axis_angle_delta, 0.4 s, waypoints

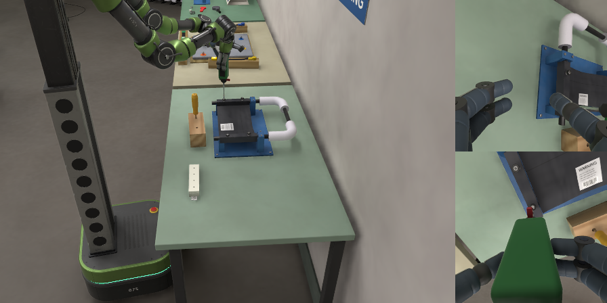R 563 142 259, -11 10 -99, -47 -88 -3, 36, tips 0 -27 129, 12 25 129, -12 25 128. L 609 325 209, 38 -49 -79, -15 -87 47, 41, tips 0 30 145, 12 -29 146, -12 -29 146. Base. Camera 182 -1633 1049, 18 80 -57, 97 -22 -1

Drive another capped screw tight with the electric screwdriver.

right position: -0.3 -0.2 -0.9; rotation: -0.39 0.92 0.02 0.4; gripper: 2.1; thumb: 0.0 2.0 -0.9; index: 0.0 -1.6 -0.6; middle: 0.0 -1.6 -0.6
left position: 0.1 0.0 0.0; gripper: 4.2; thumb: 0.0 0.0 0.0; index: 0.0 0.0 0.0; middle: 0.0 0.0 0.0
base: 0.0 0.0 0.0
